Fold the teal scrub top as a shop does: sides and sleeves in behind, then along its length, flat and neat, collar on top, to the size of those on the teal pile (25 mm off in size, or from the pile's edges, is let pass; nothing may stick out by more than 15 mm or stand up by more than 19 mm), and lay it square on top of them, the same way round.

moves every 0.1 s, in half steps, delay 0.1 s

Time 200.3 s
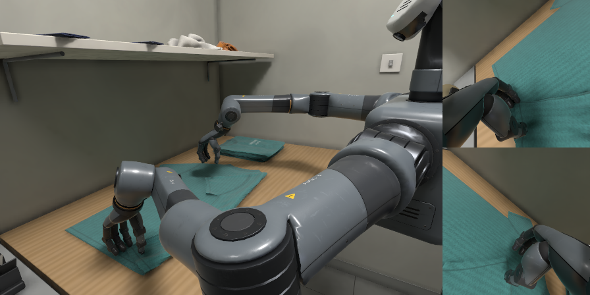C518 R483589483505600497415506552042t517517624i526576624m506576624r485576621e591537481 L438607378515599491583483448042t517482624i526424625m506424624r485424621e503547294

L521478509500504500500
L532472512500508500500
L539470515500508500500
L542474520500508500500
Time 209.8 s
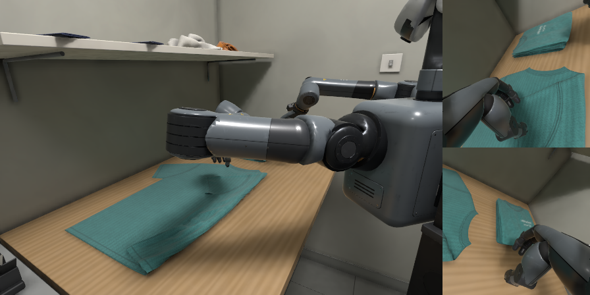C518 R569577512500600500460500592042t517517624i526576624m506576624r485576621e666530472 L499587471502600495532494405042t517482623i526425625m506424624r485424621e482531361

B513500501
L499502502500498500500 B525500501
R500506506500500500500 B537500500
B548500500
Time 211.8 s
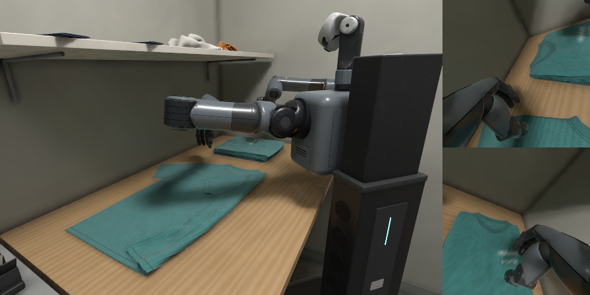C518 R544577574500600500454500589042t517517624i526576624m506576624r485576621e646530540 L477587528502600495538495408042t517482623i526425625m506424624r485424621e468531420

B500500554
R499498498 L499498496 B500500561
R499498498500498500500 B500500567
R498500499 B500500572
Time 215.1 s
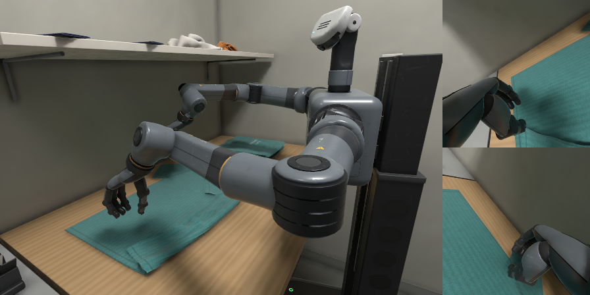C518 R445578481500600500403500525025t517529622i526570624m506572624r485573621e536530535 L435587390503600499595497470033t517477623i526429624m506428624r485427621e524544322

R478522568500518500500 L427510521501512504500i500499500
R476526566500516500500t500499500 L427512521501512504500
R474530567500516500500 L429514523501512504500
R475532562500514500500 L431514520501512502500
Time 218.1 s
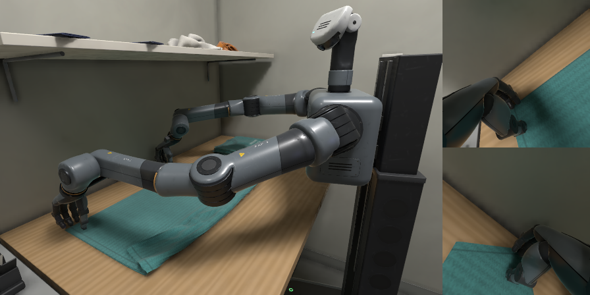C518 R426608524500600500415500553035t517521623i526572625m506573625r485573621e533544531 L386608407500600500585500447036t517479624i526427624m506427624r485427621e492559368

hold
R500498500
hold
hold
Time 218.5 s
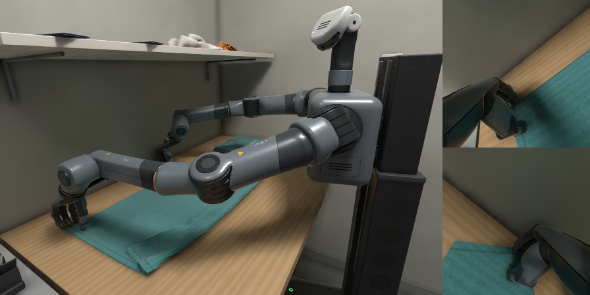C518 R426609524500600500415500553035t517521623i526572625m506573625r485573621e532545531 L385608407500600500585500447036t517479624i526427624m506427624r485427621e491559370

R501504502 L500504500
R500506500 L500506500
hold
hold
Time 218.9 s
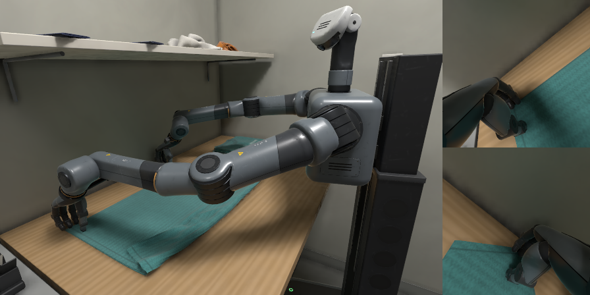C518 R425609525500600500415500553035t517521623i526572625m506573625r485573621e532545531 L385609407500600500585500447036t517479624i526427624m506427624r485427621e491559370

Ri500501500
hold
R500502500 L500502500
R500506500 L499504498
R499508498 L500506500t500500499
L500506500
R500508500
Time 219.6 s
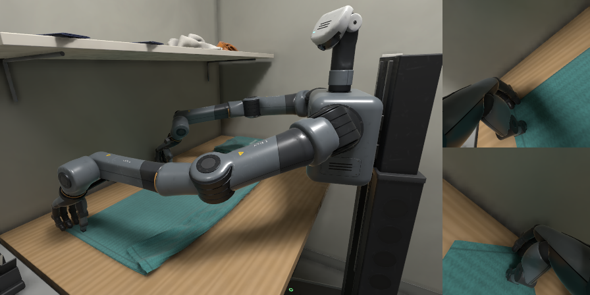C518 R426609524500600500415499553035t517521623i526572625m506573625r485573621e532545531 L385609407500600500585500447035t517479623i526427624m506427624r485427621e491559370

hold
hold
R503508497t500504500i500495500m500495500r501494500 L501506498t500497500i500504500m500504500r500505500
R505508497 L505506497
R507510496t500504500m500495500r501494500 L507508494i500504500m500504500r500506500
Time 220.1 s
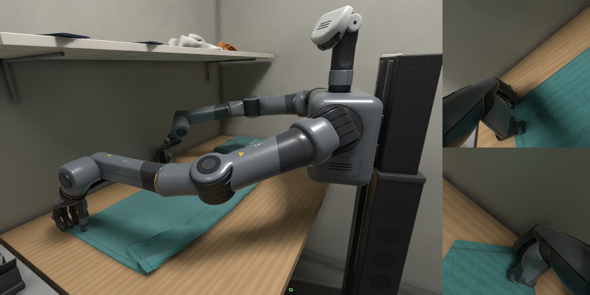C518 R426609524499600500415499553032t516523623i526571625m506571625r485570621e532545531 L386610406499600500585501447033t517478623i526429624m506429624r485429621e492559370

R507510494t500504500i500495500m500495500r501494500 L507508494t500497501i500504500m500504500r501506500
R507510496t500503500i500495500m500495500r501494500 L505508497i500504500m500504500r500506500
R508510498t501503500i500495500m500495500r501494500 L503508497t500498501i500504500m500504500r501506500
R506510498t501503500i500495500m500495500r501494499 L503510497t500497500i500504500m500504500r501506500
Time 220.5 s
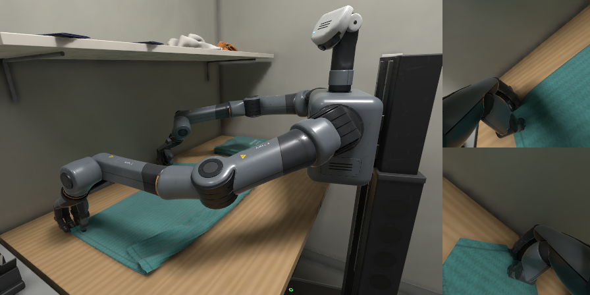C518 R427609523499600500415499553021t516528623i525566625m506564625r486563621e533545532 L387610406499600500585501447023t516473623i525433624m506434624r486436621e493560367

R505510497i500495500m500495500r501494499 L505510497t500497500i500504500m500504500r501506500
R505510497t500503501i499495500m500495500r501494500 L505510495t500497500i500504500m500504500r501506500
Ri499494500m500495500 Lt501497500i500504500m500504500r501506500
R504510499t500503500i499494500m500495500r500495500 L503508497i500505500m500504500r501506500
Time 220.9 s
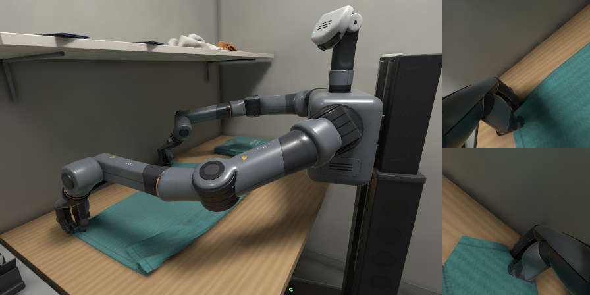C518 R428609523499600500415499553011t517532623i525560625m506559625r487556621e534545533 L388610405499600500585501447014t516469623i525438625m506439624r487444621e493561366

R504510499t500505500i499494500m500495500r501494500 L503508497t500497500i500505500m500504500r501506499
R504508499t500505500i499494500m500495500r501494500 Lt500497501i500505500m500504500r501506499
Rt500505500i499494500m500495500 L501508498i499505500m500505500
R502508499t500506500i499493499m500495500 Lt500496500i499505500m500505500
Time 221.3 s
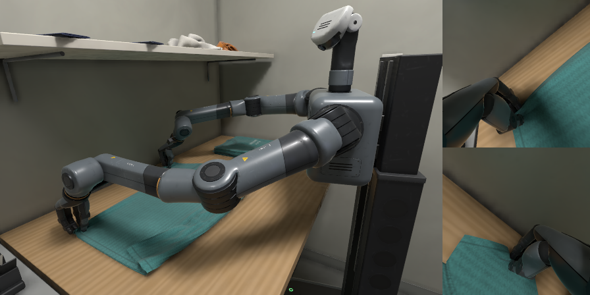C518 R429609523499600500415499553001t517536624i524554625m506553625r487549621e534545534 L388609405499600500585501447006t517466624i524443625m506444624r487451621e494561365

Rt500506500m500495500 Lt500494500i499506500m500505500
Rt500507499 Lt500494500i499507499m500505500
Rt502517494i499488496m500494497 Lt500495500i499507499m500505500
Rt504532485i498479491m500489494 Lt501491498i499507498m500503499
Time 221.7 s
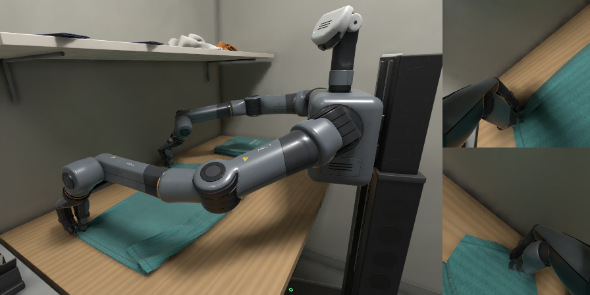C518 R429609522499600500415499553000t516537625i524552625m506550626r487548621e534545534 L388609405499600500585501447001t516464625i524447626m506448626r487452621e494561364

Rt507543475i498472485m500486491 Lt502479493i499513495m500507497
Rt507542476i498474486m500486492 Lt504466485i498519491m500510494
Lt507456476i498526487m500514492
hold
Lt507457476i498527486
R498508499 L501510496
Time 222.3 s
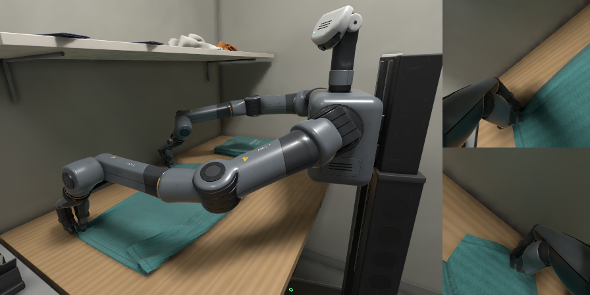C518 R429609523500600500415500553000t516540624i524550625m506550625r487548621e534545534 L388609405499600500585501447000t516463625i524448625m506448625r487452621e494561364

hold
R499508498
hold
hold
R501498496 L501504496
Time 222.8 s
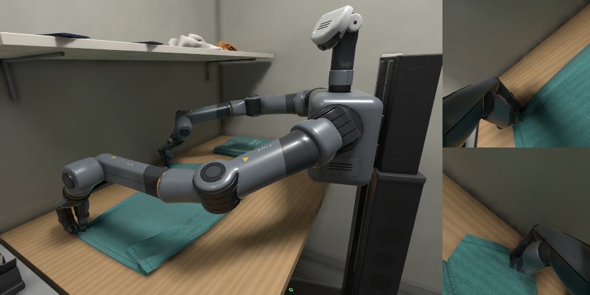C518 R429609522500600500415499553000t516540624i524550625m506550625r487548621e534545534 L389609405499600500585501447000t516462624i524449625m506448625r487452621e494561364

R505488495 L501498496
R507478494 L503492495
R509470496 L505484497
R511470495 L505482497
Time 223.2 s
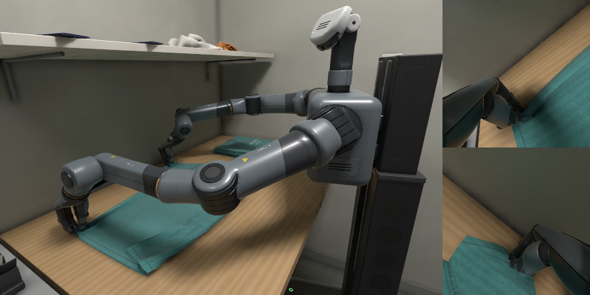C518 R430606521500600500415500553000t516540624i524550625m506550625r487548621e535543535 L389608404500600500585500447000t515462624i524449625m506448625r487452621e494561363

R509474496 L502484499
R506484498 L501492502
L501496502
hold
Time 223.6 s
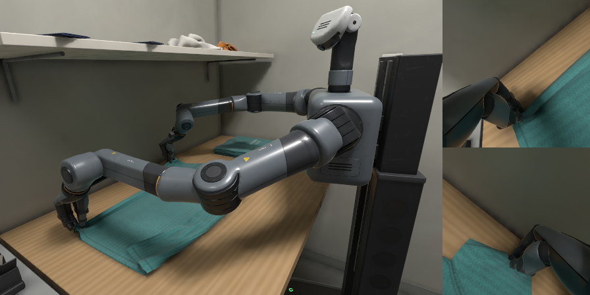C518 R432602521500600500415500553000t516540624i524550625m506550625r487548621e536540537 L389606404500600500585500447000t515462624i524449625m506448625r487452621e494560362

hold
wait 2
R507484496 L504496499e500492492
R514468492 L505492497
R522458488 L509490494
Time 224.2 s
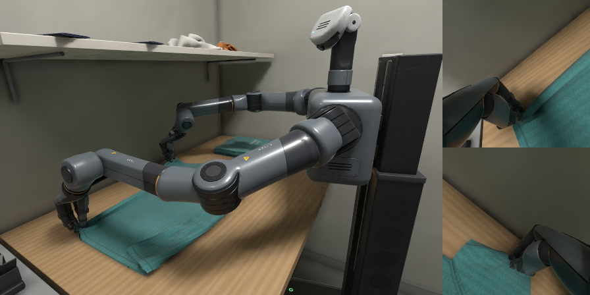C518 R432600520500600500415500553000t516540624i524550625m506550625r487548621e537540537 L390605404500600500585500447000t515462624i524449625m506448625r487452621e494560361

R525456485 L511490493
R527454483 L511490493
R528456480 L511488493
R534460479 L513490493
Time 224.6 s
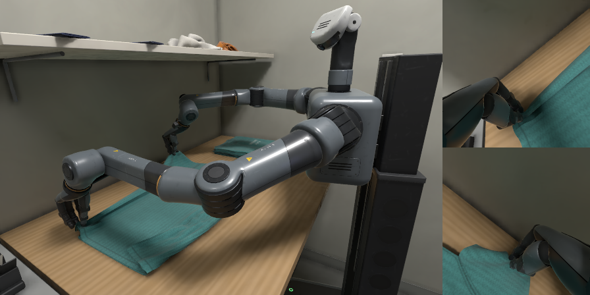C518 R438590517500600500415500553000t516540624i524550625m506550625r487548621e540535541 L392603403500600500585500447000t515462624i524449625m506448625r487452621e496559358

R537460476 L512492491
R542464472499500498500 L513492488
R546468471e518486514 L514492490499500498500
R552468468e521488515 L516494490
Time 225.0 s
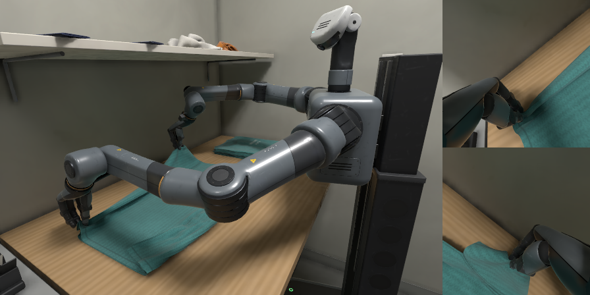C518 R446582511500600500415500553000t516540624i524550625m506550625r487548621e544530544 L395601401500600500585500447000t515462624i524449625m506448625r487452621e497559354

R555468467499500496500 L516494492499500498500
R559472464497500495500 L516494492499500496500
R563480463 L516496492
R561488464499500496500 L516498492499500496500
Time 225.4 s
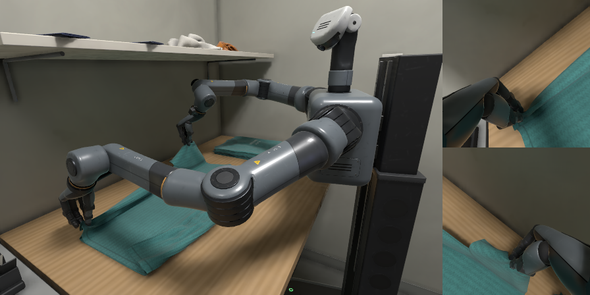C518 R459576504501600499415502553000t516540624i524550625m506550625r487548621e548527547 L398600398502600499585498447000t515462624i524449625m506448625r487452621e499559350

R561496464499500496500 L516500490497500497500
R560504462497500495500 L516500490497500497500
R560512462 L516504490
R559520464498502494500 L514506490499502496500
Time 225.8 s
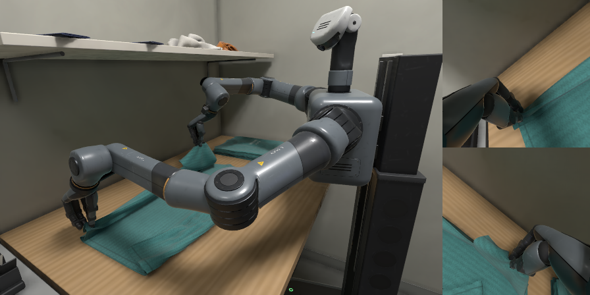C518 R472576495504600497415504553000t516540624i524550625m506550625r487548621e552525549 L402600396504600498585495447000t515462624i524449625m506448625r487452621e501559347

R557526465498500494500 L514506490497500497500
R553530466 L513506493497500497500
R550532468497500497500 L513508493497500497500
R545532474497500495500 L511506493499500496500
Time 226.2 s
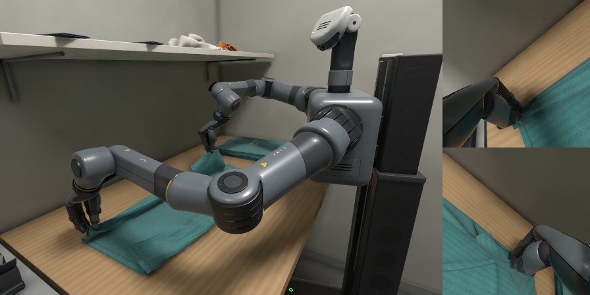C518 R484582488506600496415507553000t516540624i524550625m506550625r487548621e553526550 L405601394506600496585493447000t515462624i524449625m506448625r487452621e503559345

R540532477 L511506493499500496500
R534536479497500497500 L509506496497500497500
R530538480497500497500 L507508496
R527540483499500496500 L507508496499500496500
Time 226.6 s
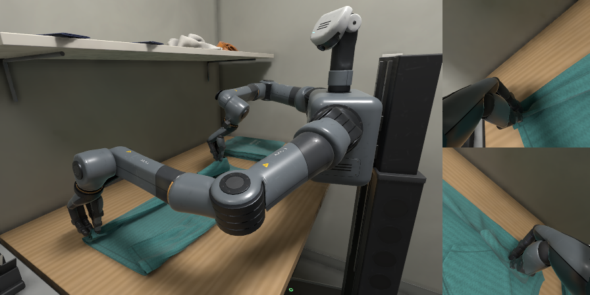C518 R492589483509599494416510553000t516540624i524550625m506550625r487548621e552529550 L407603393509599494584490447000t515462624i524449625m506448625r487452621e503559343

R525542485499500496500 L507508496499500496500
R521540486497500497500 L505508497
R518538489 L503508497498500499500
R514536492499500498500 L504506499
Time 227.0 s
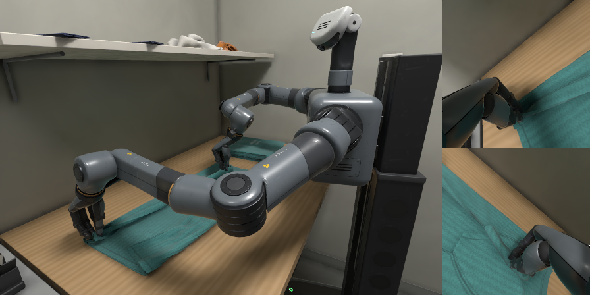C518 R497598479511599493416513553000t516540624i524550625m506550625r487548621e551533550 L408605392510599494584488447000t515462624i524449625m506448625r487452621e504559343

R511532493499500498500 L504506499499500498500
R507520496 L501504498499500498500
hold
hold
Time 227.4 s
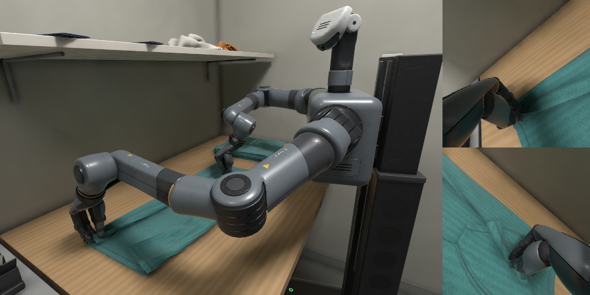C518 R499604478512599493416514553000t516540624i524550625m506550625r487548621e550536549 L409606392512599493584486448000t515462624i524449625m506448625r487452621e504559343

hold
hold
R496498501t507539477i498475487m500486492 L497500503t508459477i498525487
R495498503499500498500t505527486i499486493m500495495r499507501 L495498505499500498500t506471486i499514493m500505496r499493501
R493500506497500497500t502499498i501508500m500513500r499516501 L493498506t503499498i501493500m500488500r499485501
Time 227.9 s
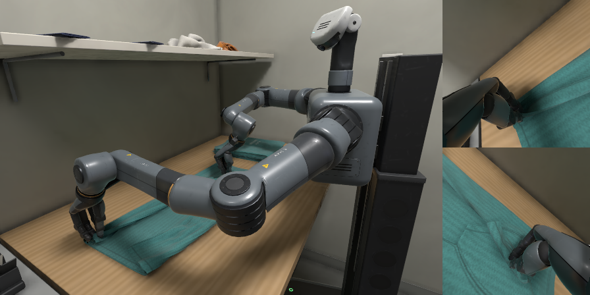C518 R499603478512599493416514553000t516540624i524550625m506550625r487548621e550536549 L408606392512599493584486447000t515462624i524449625m506448625r487452621e504559344

R491500506t501479500i502521501m500523500r498528501 L493498504498500499500t502520500i502479500m500479499r498475502
R491500506499500498500t501475501i502525500m500521500r498519499 L493498506498500499500t502524500i502478500m500481499r498482500
R491498504499500498500i502521499m500516500r499509498 L493500506t501523500i502479499m500485499r499491499
R491498504t500491500i501509499m500507500r500504499 L495500503499500498500t500509499i501491499m500493500r499494499
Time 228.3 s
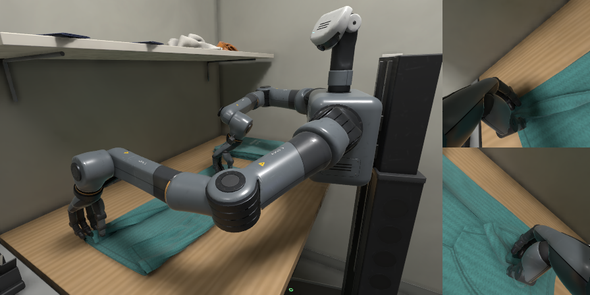C518 R497603480514599491416516552033t517522624i526571625m506572625r485573622e551536550 L407605393513599492584484448034t517479624i526429625m506428624r485429622e502559346

R489498507499500498500t500498500 L497496503t500501500
R489498505t500501500 L499496504499500498500i500501500
R488498501i500499500 L501498504r500498500
R484498496 L503498505m500501500
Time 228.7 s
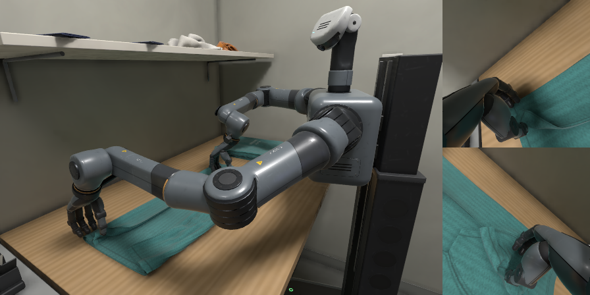C518 R495603481515598491417518552043t517517624i526576624m506576625r485575621e551536550 L406605394515599491584483448043t517483624i526424624m506424624r485425621e500559348

R484498494 L506496509
R481496492 L509496510
R481498490 L509496512
R483498490 L509498512
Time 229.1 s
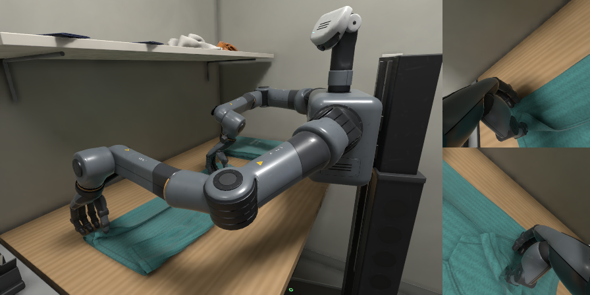C518 R491602479515598491417518552042t517518624i526576624m506576625r485575621e548536548 L408604396515599491584483448042t517483624i526424624m506424624r485424621e501559347

R485498491 L509498510
R490498494 L506498507
hold
hold
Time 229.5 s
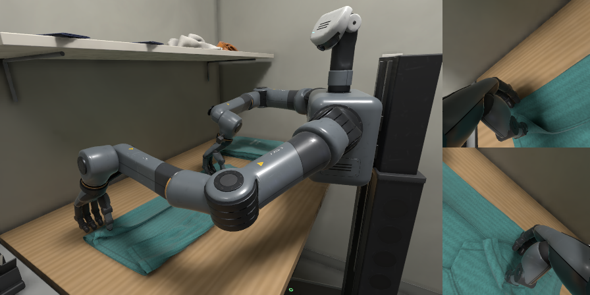C518 R488602478515598491417518552042t517518624i526576624m506576625r485575621e546536546 L409604398515599491584483448042t517483624i526424624m506424624r485424621e501559347

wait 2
R504506499 L502504493
R508512500 L505508488
R512514499 L506508484
R514512496 L506508484
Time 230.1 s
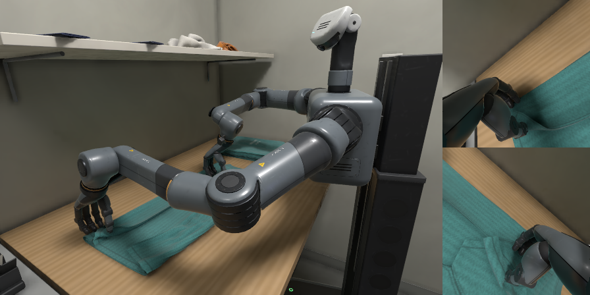C518 R489604478515598491417518552042t517518624i526576624m506576625r485575621e546537546 L410605396515599491584483448042t517483624i526424624m506424624r485424621e502559346

R514510496 L509508485
R515508496 L511506487
R519504493 L515502486
R522500490 L517500485e511492480
